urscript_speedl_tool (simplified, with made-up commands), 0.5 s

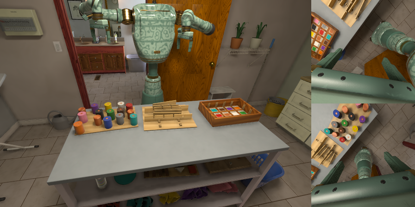R -353 165 1031, -1 100 1, -91 -1 42, 110. L 222 231 1170, 0 100 0, -59 0 81, 110. Base. Camera 1492, 1 53 85, 100 -2 0

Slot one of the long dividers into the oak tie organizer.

right: speedl(in_tool([0.000, 0.000, 0.000, 0.00, 0.00, 0.00]), a=5)
right: rq_move(0)
left: speedl(in_tool([0.164, 0.027, -0.084, 0.01, 0.00, 0.71]), a=5)
left: rq_move(0)
set_base([0.000, 0.000, 0.000])
